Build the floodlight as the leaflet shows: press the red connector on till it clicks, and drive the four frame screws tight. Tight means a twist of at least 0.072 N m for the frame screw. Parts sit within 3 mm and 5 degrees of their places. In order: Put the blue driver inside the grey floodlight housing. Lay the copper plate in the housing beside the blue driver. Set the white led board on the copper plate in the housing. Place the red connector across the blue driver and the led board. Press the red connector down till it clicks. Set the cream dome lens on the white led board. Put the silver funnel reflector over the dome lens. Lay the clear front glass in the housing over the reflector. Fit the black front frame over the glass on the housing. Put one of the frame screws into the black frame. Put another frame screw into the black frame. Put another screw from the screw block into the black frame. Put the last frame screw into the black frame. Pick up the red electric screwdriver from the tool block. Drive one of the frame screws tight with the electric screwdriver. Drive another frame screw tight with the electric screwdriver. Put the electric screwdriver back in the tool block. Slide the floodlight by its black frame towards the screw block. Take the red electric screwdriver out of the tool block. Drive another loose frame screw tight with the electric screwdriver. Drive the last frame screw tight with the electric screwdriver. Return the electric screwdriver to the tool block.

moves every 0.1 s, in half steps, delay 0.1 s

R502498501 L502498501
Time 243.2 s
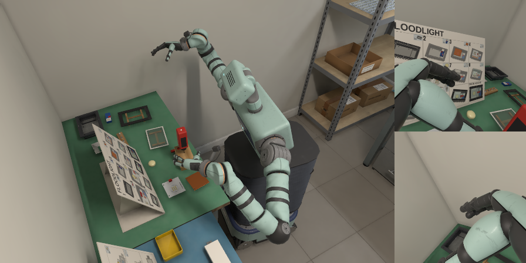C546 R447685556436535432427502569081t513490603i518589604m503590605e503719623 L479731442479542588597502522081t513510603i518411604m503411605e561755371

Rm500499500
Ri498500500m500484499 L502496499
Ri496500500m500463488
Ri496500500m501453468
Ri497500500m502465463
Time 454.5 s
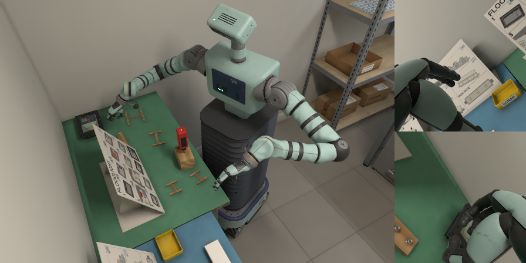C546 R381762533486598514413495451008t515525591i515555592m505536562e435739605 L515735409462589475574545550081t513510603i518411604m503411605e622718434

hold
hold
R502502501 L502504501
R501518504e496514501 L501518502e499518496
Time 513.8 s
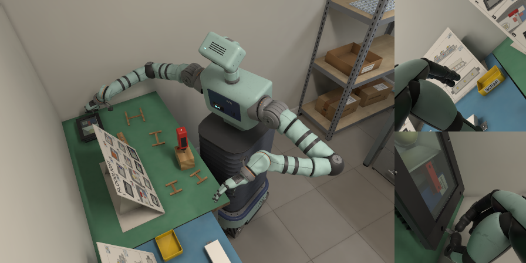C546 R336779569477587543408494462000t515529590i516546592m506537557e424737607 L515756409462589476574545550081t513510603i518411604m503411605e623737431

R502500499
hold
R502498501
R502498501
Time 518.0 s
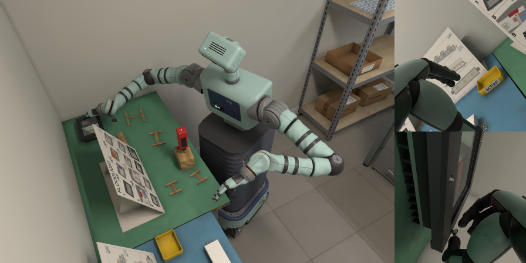C546 R336780567465559573409495460008t515524590i515554591m506537562e421744600 L515756409462589476574545550081t513510603i518411604m503411605e623737431

R515480494496498499500
R531484485489498497500
R552484472482498495500e507494517
R570484462474498491500
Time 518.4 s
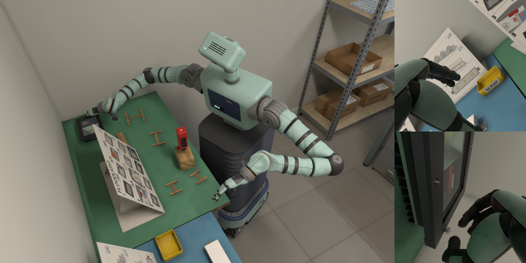C546 R341777564465564569409494459008t515524590i515554591m506537562e423742604 L515756409462589476574545550081t513510603i518411604m503411605e623737431

R582484453469498488500
R588488447467498487500
R587498441466496485500
R581510436468494483500
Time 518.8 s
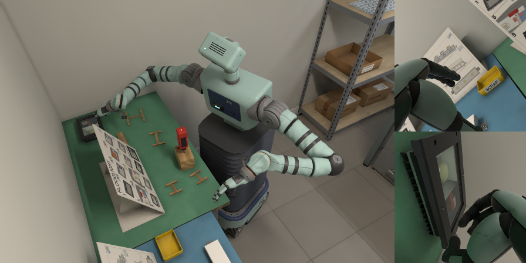C546 R359775552469580551410492458008t515524590i515554591m506537562e427746607 L515756409462589476574545550081t513510603i518411604m503411605e623737431

R575522430468492483500
R568530428468492483500e508536483
R561534432471492481500
R555534438474492483500
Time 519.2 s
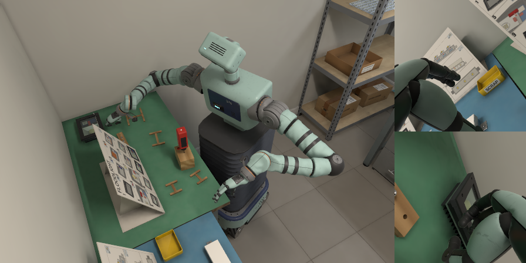C546 R374780538477592531411493455008t515524590i515554591m506537562e428752605 L515756409462589476574545550081t513510603i518411604m503411605e623737431

R542526452480494487500
R528516467485494492500
R516508483
hold
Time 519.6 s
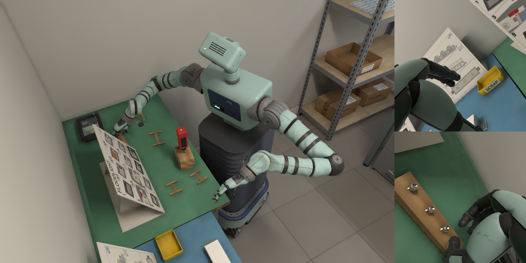C546 R383787527485598516413494451008t515524590i515554591m506537562e430758602 L515756409462589476574545550081t513510603i518411604m503411605e623737431

R502498501498500499500
R501498502
hold
hold
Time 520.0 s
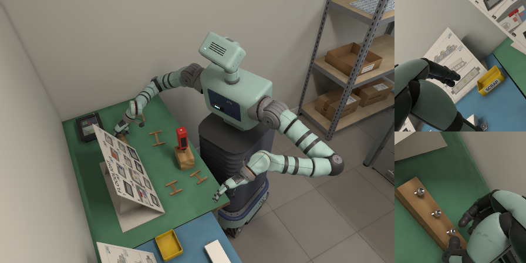C546 R384787526486598514413494451008t515524590i515554591m506537562e431759602 L515756409462589476574545550081t513510603i518411604m503411605e623737431

hold
hold
R501498502
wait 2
R498502499
R493508498502500499500
R495508497
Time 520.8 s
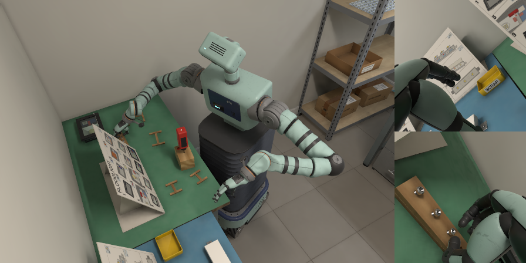C546 R383788526486598514413494451008t515524590i515554591m506537562e430759602 L515756409462589476574545550081t513510603i518411604m503411605e623737431

R500506500
R501504502
R501504502
hold
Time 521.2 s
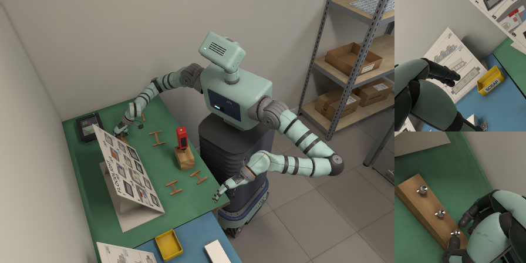C546 R382790525486598515413495451008t515524590i515554591m506537562e431760601 L515756409462589476574545550081t513510603i518411604m503411605e623737431

hold
Rt500502500i500498500
Rt500504501i500496501
Ri500496501
Ri501495500
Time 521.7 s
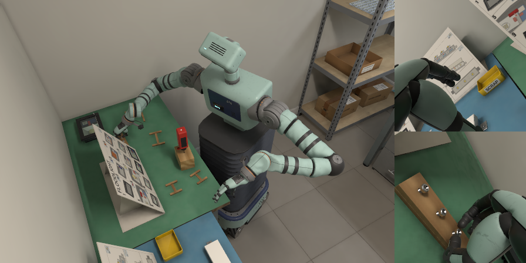C546 R382791525486598515413495451005t515527590i515552592m506537562e431760601 L515756409462589476574545550081t513510603i518411604m503411605e623737431

Rt500502500i501495500
Ri501495500
Rt500498500i500499500
Rt500500499i500499499m500500499
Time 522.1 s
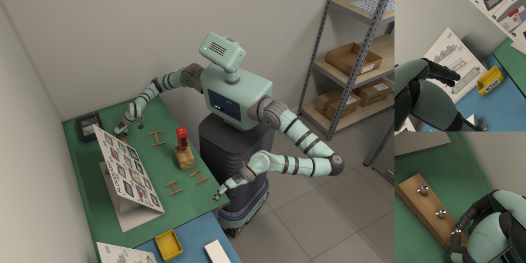C546 R383790525486598515413495451001t515529591i516547592m506537562e431760601 L515756409462589476574545550081t513510603i518411604m503411605e623737431

Rm500500498
Rt500503499i500498499m500500497
hold
Rm500500498
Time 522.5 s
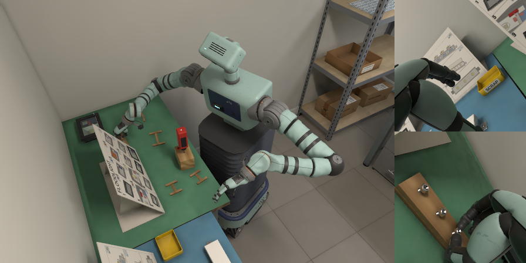C546 R382791525486598515413495451001t514528590i516547591m506537560e431760601 L515756409462589476574545550081t513510603i518411604m503411605e623737431

Rm500500498
Rm500500499
Rt500501500i500499500m500500501
Rt500499500i500501500
Rt500498500
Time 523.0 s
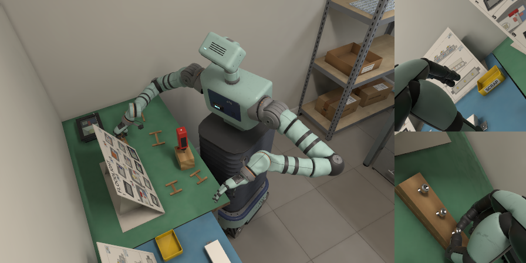C546 R383791525486598515413495451001t514529590i516547591m506537559e431760601 L515756409462589476574545550081t513510603i518411604m503411605e623737431

Rt500497500i500502500
Ri500502500
Rt500498500i499502500
Ri499502500
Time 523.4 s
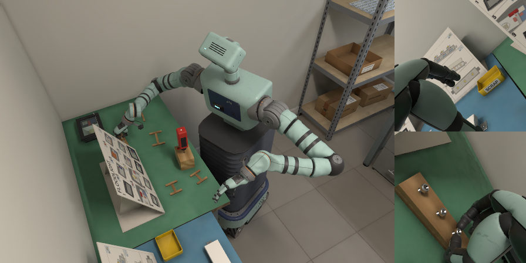C546 R382791526486598515413495451004t514526590i516549591m506537559e431760601 L515756409462589476574545550081t513510603i518411604m503411605e623737431

Ri500501500
R502498499
hold
hold
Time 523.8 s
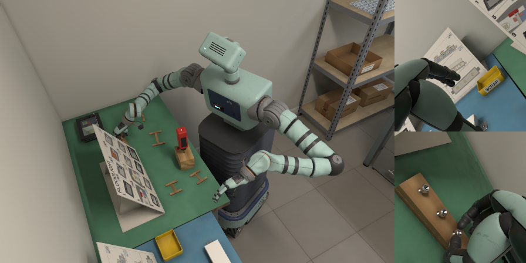C546 R383791525486598515413495451005t514526590i515550591m506537559e431760601 L515756409462589476574545550081t513510603i518411604m503411605e623737431

hold
Rt501502501i500498501m500500503
Rt501504501i500496501
hold
R502498501t500504500i500495500
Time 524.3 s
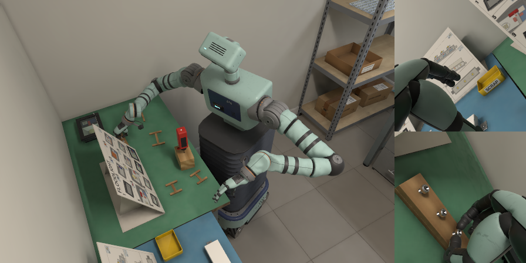C546 R383791525486598515413495451003t514527590i515548592m506537561e431760601 L515756409462589476574545550081t513510603i518411604m503411605e623737431

Rt500500499i500499499
Rt501501499i501498499m500500499
Rm500500497
Rt500503499i500497499
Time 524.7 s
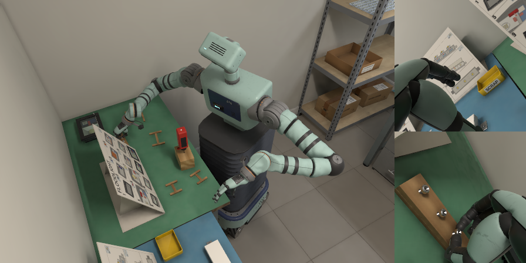C546 R383791525486598515413495451001t514528590i516547591m506537562e431760601 L515756409462589476574545550081t513510603i518411604m503411605e623738431

Rt500503499m500500497
hold
hold
R501492502
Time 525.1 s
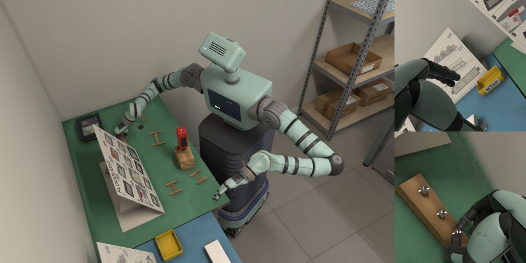C546 R383791525486598515413495451001t514528590i516546591m506537558e431760601 L515756409462589476574545550081t513510603i518411604m503411605e623737431

R500488500
R500484500
R501480502
R501470502
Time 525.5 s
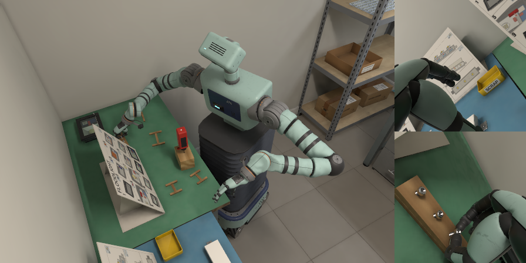C546 R383789525486598515413495451000t514528590i516546592m506537558e430759601 L515756409462589476574545550081t513510603i518411604m503411605e623737431

R495458504498502501500
R475452516494510500500
R451452531488518502500
R431460541484524503500
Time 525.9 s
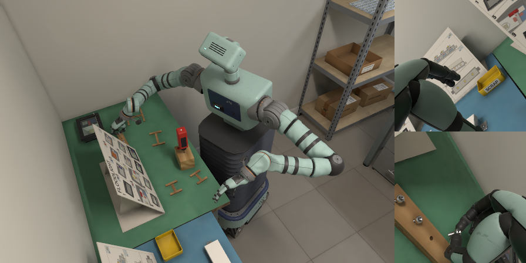C546 R380781527486598513411494454000t514528590i516546592m506537558e428756601 L515756409462589476574545550081t513510603i518411604m503411605e623737431

R421464549482526503500
R415468552482528503500
R414474553482530503500
R413480551482530503500
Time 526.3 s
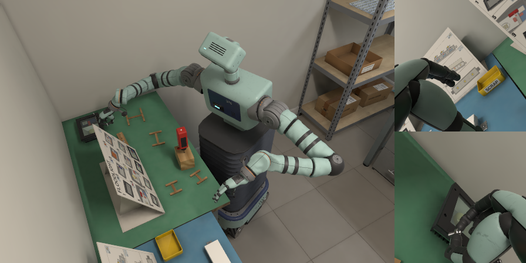C546 R360773538487599501404488476000t514528590i516546592m506537558e427752603 L515756409462589476574545550081t513510603i518411604m503411605e623737431

R413486551482528501500
R411492552482528501500
R411496552482530501500
R411498552481530499500
